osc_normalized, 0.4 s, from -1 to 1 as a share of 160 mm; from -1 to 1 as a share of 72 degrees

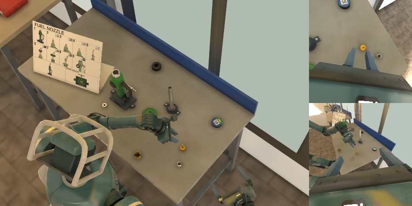R 451 -337 327, 32 89 -33, 94 -27 19, 110. L 501 9 100, 40 -32 -86, -63 -78 0, 30. Base. Camera -38 -640 1826, 29 43 -86, 74 -67 -8

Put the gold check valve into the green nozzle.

[0.000, 0.000, 0.000, 0.000, 0.000, 0.000, -1.00, 0.041, -0.138, -0.113, -0.002, -0.009, 0.001, 0.46, 0.000, 0.000, 0.000]
